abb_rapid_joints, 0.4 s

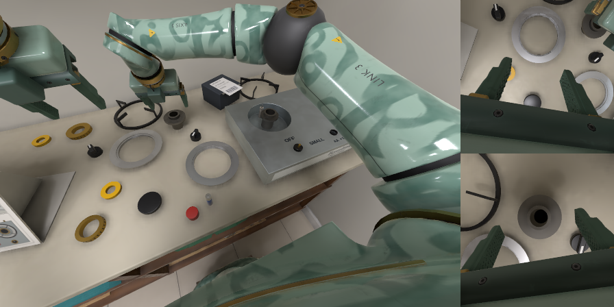R joints 114 3 -102 67 -127 95 52, 643 -6 106, 39 -10 -92, -25 -97 0, 96. L joints 145 37 -109 114 -106 93 46, 503 143 232, 40 0 -92, 1 -100 0, 66. Torso joints 239. Base. Camera 178 -28 404, 55 -23 -80, -38 -93 0
T_ROB_R: MoveAbsJ [114.4,2.6,-101.9,67.1,-126.6,95.5,51.7], vmax, fine, tool0;
T_ROB_R: g_MoveTo 95.8;
T_ROB_L: MoveAbsJ [145.4,36.5,-109.0,114.0,-106.2,92.7,46.2], vmax, fine, tool0;
T_ROB_L: g_MoveTo 66.3;
Set_torso [239.2];
Set_base [0.0,0.0,0.0];

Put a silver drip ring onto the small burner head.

T_ROB_R: MoveAbsJ [110.1,1.9,-102.8,64.3,-128.1,91.9,52.6], vmax, fine, tool0;
T_ROB_L: MoveAbsJ [145.4,36.5,-108.9,114.0,-106.2,92.7,46.3], vmax, fine, tool0;
Set_base [0.1,0.1,0.0];
